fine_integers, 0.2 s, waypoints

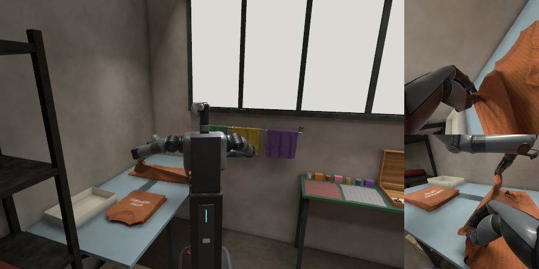R 276 111 888, -57 22 -79, 24 97 9, 2, tips 18 42 121, 25 59 124, 6 62 124, -13 57 121. L 457 546 967, -46 18 -87, -30 -95 -5, 0, tips 18 -42 122, 24 -58 124, 6 -59 124, -13 -53 121. Base. Camera -1417 60 1680, 97 -3 -26, -3 -100 -1
27556,11085,88787,-2705,-24835,-2138,161,1759,4214,12084,2459,5878,12356,560,6173,12351,-1344,5665,12069,45728,54646,96671,-28932,4203,7617,33,1756,-4151,12175,2449,-5784,12403,560,-5885,12420,-1315,-5350,12080,0,0,0

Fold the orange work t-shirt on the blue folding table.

29345,10417,88405,-2830,-23662,-2389,0,1852,4808,11868,2462,5317,12165,560,5943,12268,-1369,5740,12070,49766,53176,95284,-28414,4676,8913,0,1858,-5054,11853,2349,-4988,12105,560,-5681,12285,-1332,-5433,12081,-3,2,1
